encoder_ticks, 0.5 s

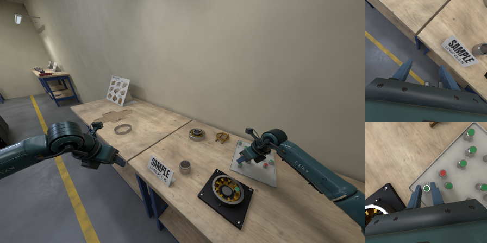R joints 39 48 -33 94 -121 80 -1, 546 -304 52, 36 18 -91, 44 -90 0, 24. L joints 64 67 -61 125 -113 81 44, 455 257 149, 43 -9 -90, -18 -98 1, 68. Torso joints 411. Base. Head -1 29. Camera 120 -2 514, 87 -2 -49, -2 -100 0
2487,2591,1678,3116,670,2964,2035,24,2781,2806,1357,3467,764,2972,2553,68,411,0,0,2048,2035,2383

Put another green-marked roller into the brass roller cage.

2472,2587,1672,3110,661,2943,2032,30,2781,2806,1357,3467,764,2972,2553,68,411,0,0,2048,2035,2383
